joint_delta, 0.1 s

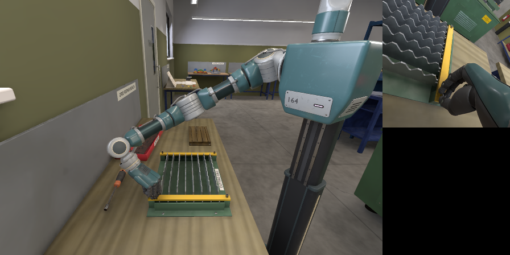R joints 54 30 -61 44 90 -97 -130, 532 -236 58, 1 -1 -100, -73 68 -2, 1, tips 15 37 124, 24 54 125, 6 54 124, -10 41 65, -21 40 58. Torso joints 878. Base. Camera 676 290 553, -48 -79 -38, -86 51 2

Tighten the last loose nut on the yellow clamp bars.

R429568575610536612720499t502514496i499495499m499494497r500500497l500500498 B500500500
